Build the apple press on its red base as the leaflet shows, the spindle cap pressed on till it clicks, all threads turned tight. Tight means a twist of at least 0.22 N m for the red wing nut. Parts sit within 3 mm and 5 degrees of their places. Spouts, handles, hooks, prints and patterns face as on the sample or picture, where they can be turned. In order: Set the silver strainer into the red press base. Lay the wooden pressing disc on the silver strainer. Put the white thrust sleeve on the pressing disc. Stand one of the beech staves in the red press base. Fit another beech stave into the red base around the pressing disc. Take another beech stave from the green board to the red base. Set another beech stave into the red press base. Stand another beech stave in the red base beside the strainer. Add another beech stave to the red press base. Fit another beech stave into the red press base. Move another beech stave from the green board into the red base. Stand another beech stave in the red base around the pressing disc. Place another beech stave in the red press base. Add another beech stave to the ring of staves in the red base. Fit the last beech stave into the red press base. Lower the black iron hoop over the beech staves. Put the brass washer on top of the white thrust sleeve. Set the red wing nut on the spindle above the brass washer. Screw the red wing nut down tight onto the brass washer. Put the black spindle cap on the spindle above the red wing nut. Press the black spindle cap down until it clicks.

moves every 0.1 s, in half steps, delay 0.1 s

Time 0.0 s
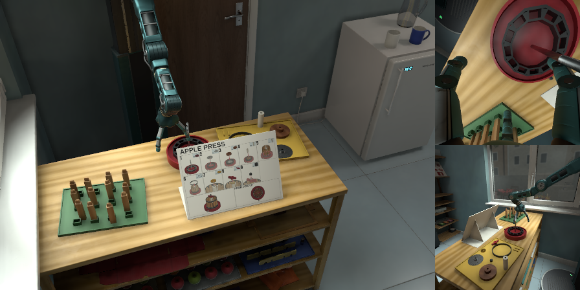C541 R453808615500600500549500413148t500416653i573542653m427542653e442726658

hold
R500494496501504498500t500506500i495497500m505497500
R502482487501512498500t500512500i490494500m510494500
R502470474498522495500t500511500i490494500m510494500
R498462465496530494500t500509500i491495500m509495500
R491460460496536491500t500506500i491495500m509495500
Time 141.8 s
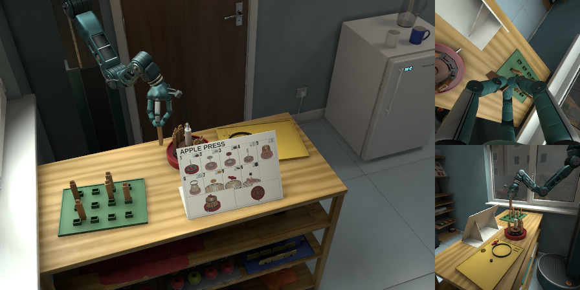C541 R456759585500587450419471449005t500489653i508504651m489506653e403743642

R576502554501460498500
R571508554501460498500
R568512557501460498500
R562518559501460498500
R555524559500460500500
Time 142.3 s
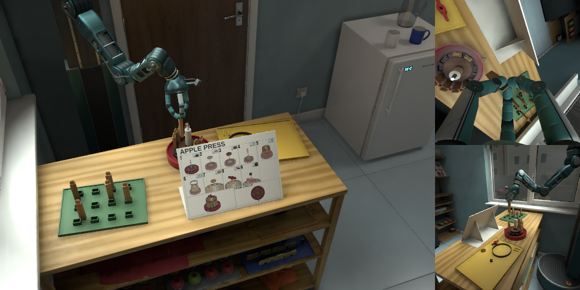C541 R473761598516587453439471426005t500489653i508504651m489506653e409742647

R548532560500460500500
R542538564500460500500
R535542565501460498500
R526548565501460498500
R517556564500460500500
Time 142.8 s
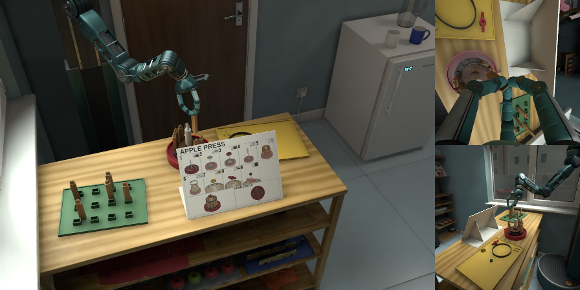C541 R485772616533586463472471408005t500489653i508504651m489506653e410745653

R507564566500460500500
R498572566500462500500
R489578562500466500500
R485576551500472500500
R486560531500482500500
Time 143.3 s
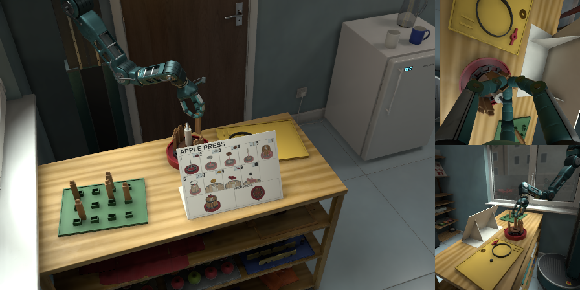C541 R485788631543586473500471404005t500489653i508504651m489506653e404752661

R492540516500490500500
R496518504
hold
hold
R500500500
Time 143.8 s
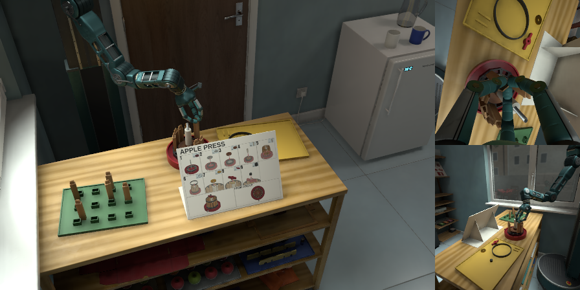C541 R483795634544586476506470405005t500489653i508504651m489506653e402753662

R498502499
R494506499500498500500
R488508496500494500500
R488510496502494501500
R490510497501496503500
R494510499
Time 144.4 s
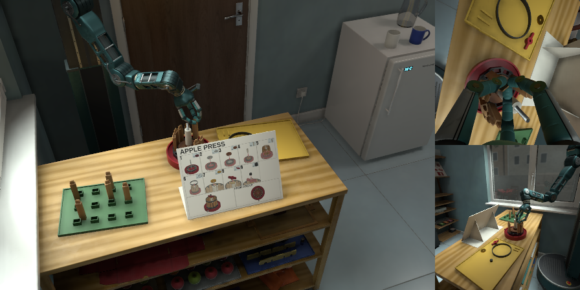C541 R481797634545587478509471405005t500489653i508504651m489506653e401754661

R497510501
R500512500
R500510500m504499498
Rm504499498
Rm504499498
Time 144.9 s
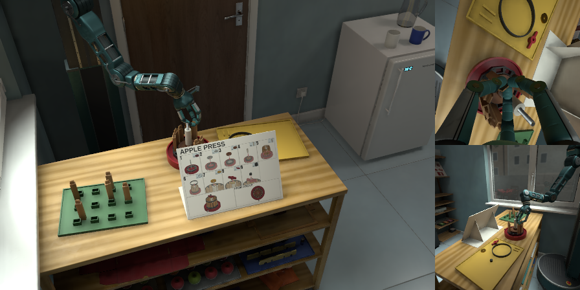C541 R481799634544587478510471405005t500489652i508504651m490506653e400754661

Rm504499498
Rm504499498
R500508500m504499498
R500518500500498500500m505499499
R498526499m505499499
R498532499m505499498
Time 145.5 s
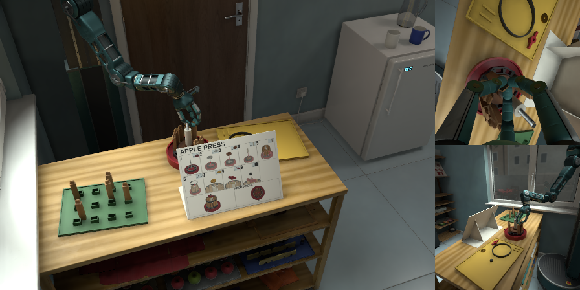C541 R481801634545587478511471405004t500490652i508504651m490506653e400754661

R498530499m504499498
Rm504499498
hold
hold
R498506499
R497500501t500498500i503501500m501500499
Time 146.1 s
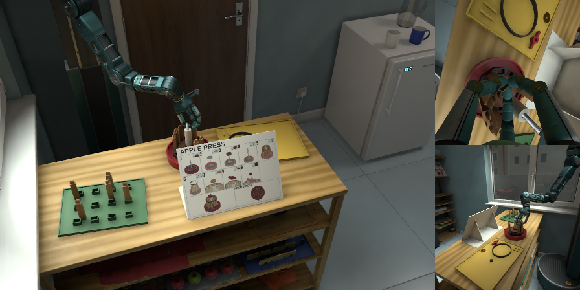C541 R481803634545587478511470405004t500490652i508504651m489506653e400754662

R500498500t500495500i506503501m497501500
Rt500494500i506504501m496502500
Rt500495500m496502500
hold
hold
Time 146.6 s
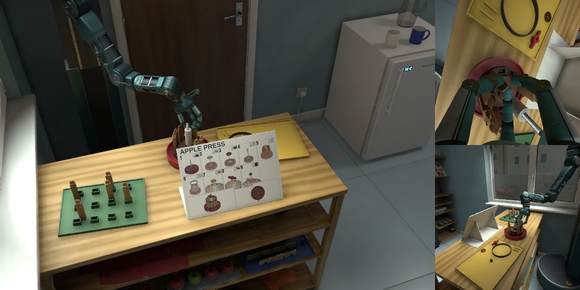C541 R481803634544587478511471405016t500483652i514508652m486508652e400754662

hold
R498480499
R492462498500504500500
R471454494500516500500
R446458491502528501500
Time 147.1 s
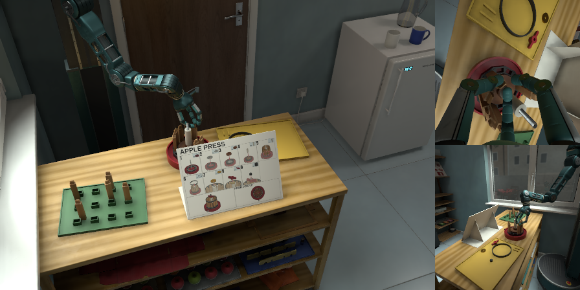C541 R480798633544587477509471405017t500483652i514508652m485509652e399755662

R433466486501536503500
R431472481501538503500
R434478475501540503500
R435482474503540504500
R436488472503540504500
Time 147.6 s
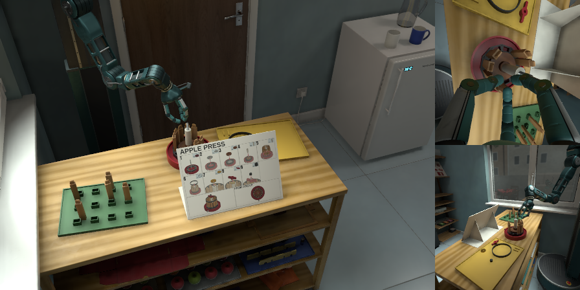C541 R463790628533588466479472406017t500483652i514508652m485509652e388761665

R437490470502538501500
R438492468502538501500
R438494467502540501500
R438498464501540503500
R439498462501540503500
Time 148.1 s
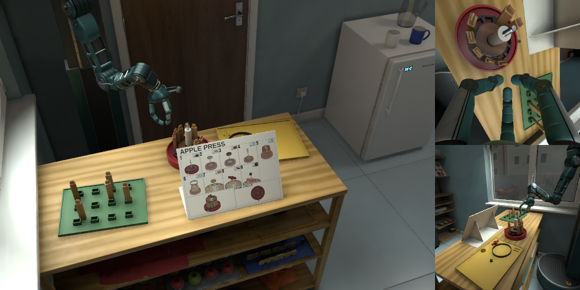C541 R446788620519589459448474419017t500483652i514508652m485509652e381763667

R439500462504538502500
R439502458504538502500
R439504458502540501500
R438504455502540501500
R438506455502538501500
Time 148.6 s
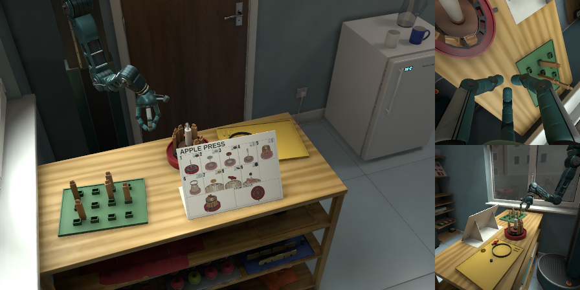C541 R430789609503590457424475441017t500483652i514508652m485509652e376764666

R437506452502538501500
R438508450502540501500
R437508448502540501500
R435508447502538501500
R433508446502538501500
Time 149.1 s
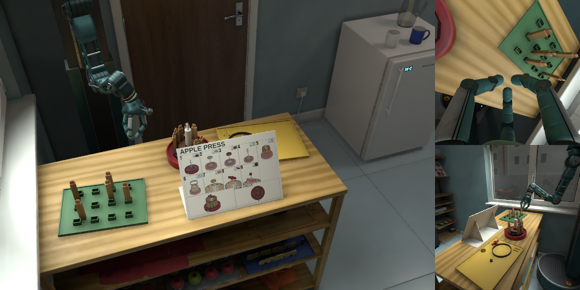C541 R414791596489591461408476470017t500483652i514508652m485509652e373764663

R433508446503538499500
R432508443503540499500
R431508441503540499500
R431510441500538500500
R431508438500538500500
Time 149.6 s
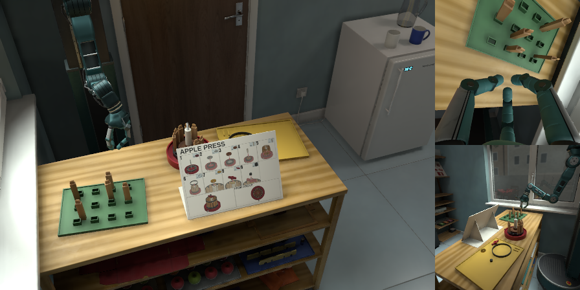C541 R396793582477593470403477502017t500483652i514508652m485509652e370762655

R428508439501538498500
R425506435501538498500
R423506434501538498500
R422504433501540498500
R420504432501538498500
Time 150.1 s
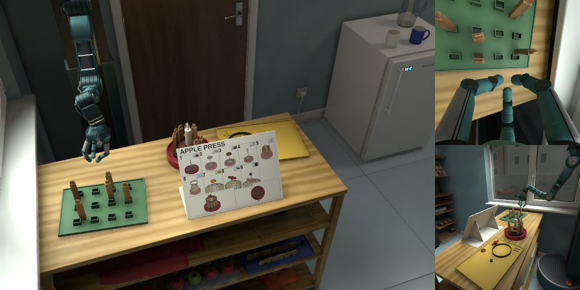C541 R377795565470593481409478535017t500483652i514508652m485509652e367757643

R422504433501536498500
R424504437500534500500
R443508453500526500500
R465512471498516499500
R486508488
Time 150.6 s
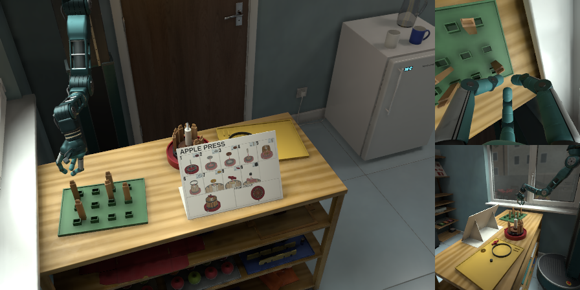C541 R359797551467594491422478559017t500483652i514508652m485509652e362749631

hold
R500500500
hold
hold
R501514498
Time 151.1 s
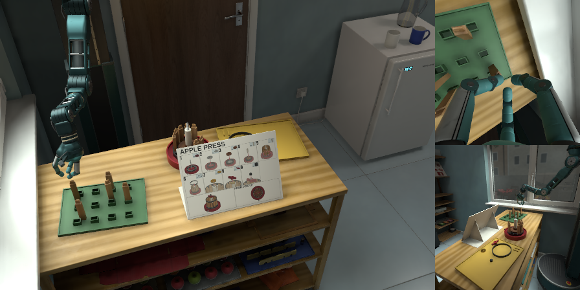C541 R358797550467594491423479560017t500483652i514508652m485509652e362749631

R504528497502500501500
R504540497
R502540496
R500538500
R500532500
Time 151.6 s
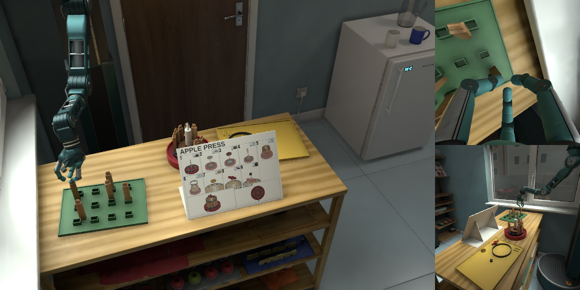C541 R358805549466594492423478560017t500483652i514508652m485509652e362749631

R500520500
hold
hold
hold
Rt500504500i496498500m504498500
hold
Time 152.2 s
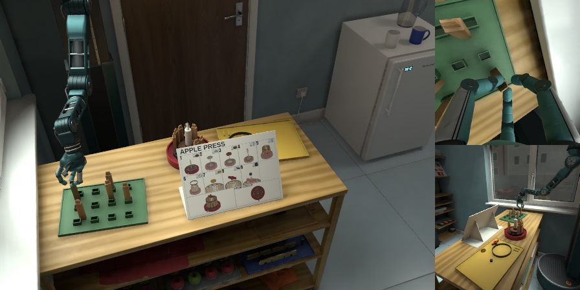C541 R358809549466594491423478560017t500483652i514508652m485509652e362749631

Rt500504500i496498500m504497500
Rt500501500i499499499m501499499
Rt500502499i497498498m503498498
hold
R502490501
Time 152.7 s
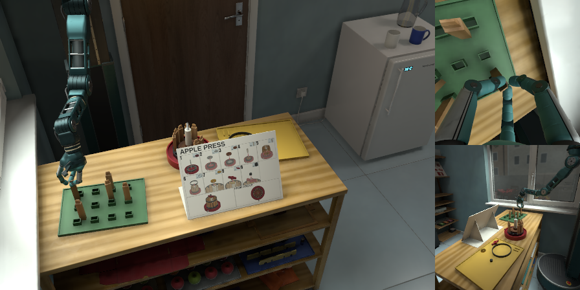C541 R358809549466594491423478560007t500488652i509505651m490506652e362749631

R499470502t500501500
R512456511500494500500
R534456526500480500500
R556464540500468500500
R567470545500464500500
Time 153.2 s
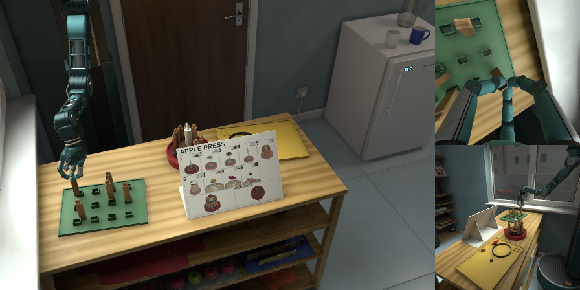C541 R363801552468594488418478553006t500488652i508505651m490506652e364752635

R568476548500462500500
R567480545501462498500
R565482544501462498500
R566484542502462501500
R566488542502460501500
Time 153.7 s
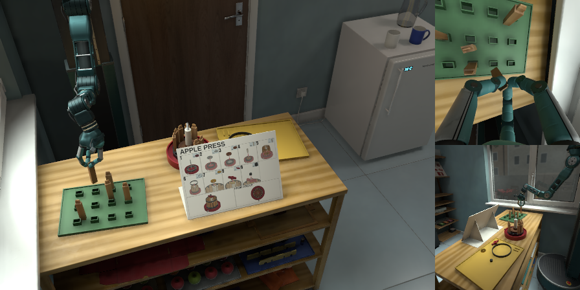C541 R380795564474594478405479523006t500488652i508505651m490506652e368757644

R567490541500460500500
R570490540500462500500
R570492540500462500500
R570492540502462501500
R570496540502462501500
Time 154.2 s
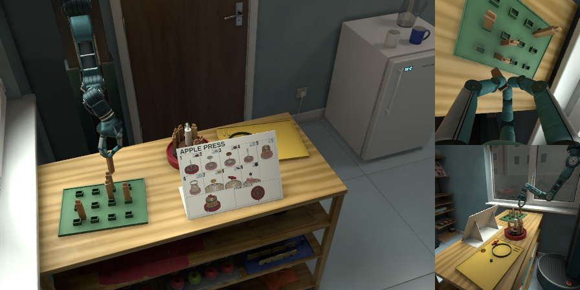C541 R398792574482594469403478489006t500488652i508505651m490506652e372759649

R572496539501462498500
R574498540501462498500
R574498540500462500500
R575498538500460500500
R577500539500460500500
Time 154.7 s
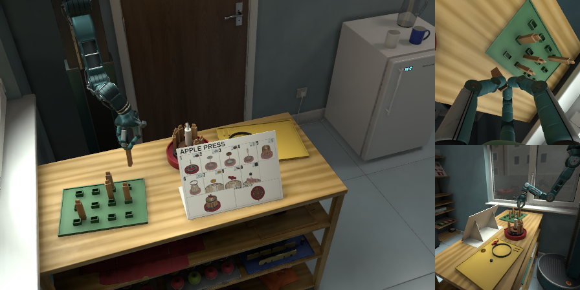C541 R417792585493594465413477457006t500488652i508505651m490506652e378759651

R579500538500462500500
R581502539500462500500
R584502538501460498500
R586504539503460499500m502499500
R587506540503462499500
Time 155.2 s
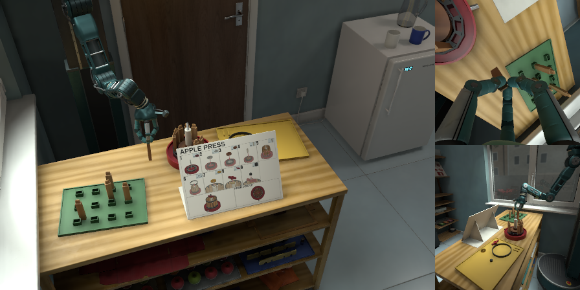C541 R438792595505593465433477429006t500488652i508505651m490506652e386757652

R590506539500462500500
R590508539500464500500t500502499
R576510532501470498500
R554514523501480498500
R528512512501488498500
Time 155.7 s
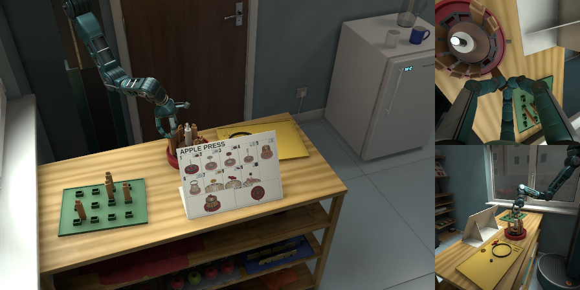C541 R459794605515594469457478413005t500488652i508505651m490506652e396752651

R509506505
hold
hold
R500500500
hold
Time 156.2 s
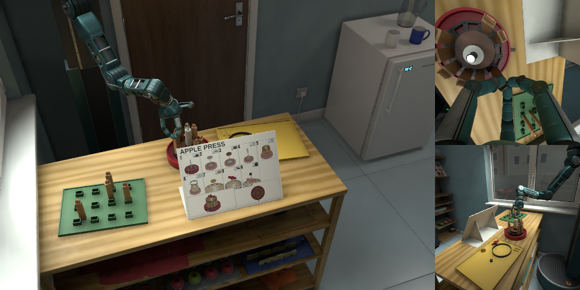C541 R461796606517594470460478411005t500488652i508505651m490506652e397752651

R502504505501500503500
R503508508502502505500
R504510511502502505500
R504508511502502505500
R503508508
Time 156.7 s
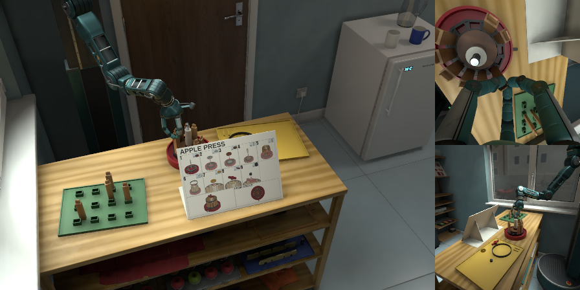C541 R462797607514595470460478411005t500488652i508505651m490506652e398751651

R501510503
R500512500
R498512499
hold
hold
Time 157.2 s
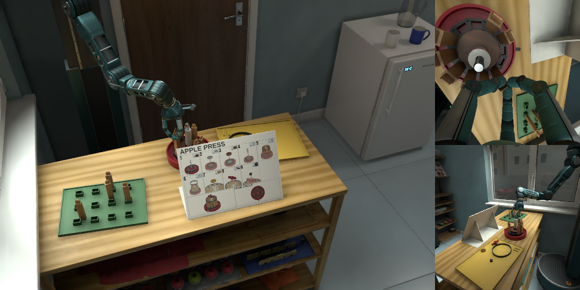C541 R462800608513595471460478411005t500489651i508505651m490506652e398752652

hold
hold
R500514500
R500524500t500500501m502498498
R500532500499500502500
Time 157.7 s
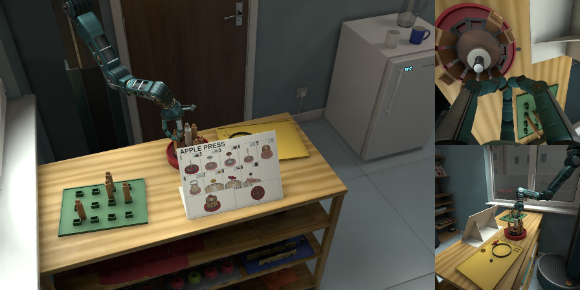C541 R462802608513595470459478411005t500489651i508505651m490506652e398752652

R499532502
R499526502
hold
hold
R498500499t500499500m503498499
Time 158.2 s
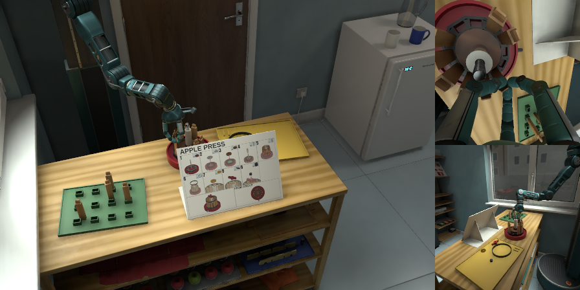C541 R462804608513594470460477411005t500490651i508505651m489506652e398752652

R498484499t500498501i501501501m501499500
R494460495502502501500t500496500i504502501m499501500
R486438488502508501500t500495500i506503501m496502500
R462434469505520503500i505503501
R440440450509530505500t500498501
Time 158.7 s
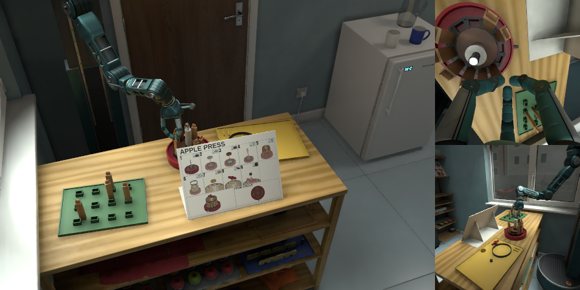C541 R459794605510595471455478414014t500484652i513507652m487508652e398751650

R424452432513536505500
R421462426515538505500
R419472425514538503500
R415480428514538503500
R410490430513538502500
